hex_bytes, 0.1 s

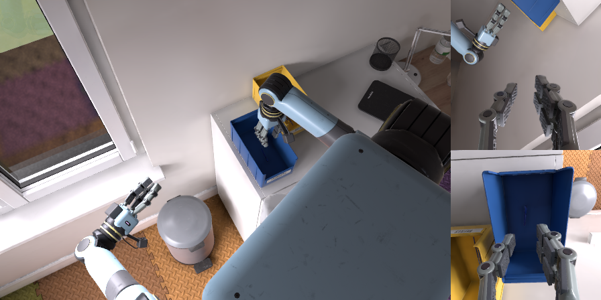R 117 1024 597, 1 100 -1, -89 0 -45, 30. L -211 986 424, 62 -3 78, -61 62 50, 25. Camera 1171, -1 88 48, 100 2 0

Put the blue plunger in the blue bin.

done
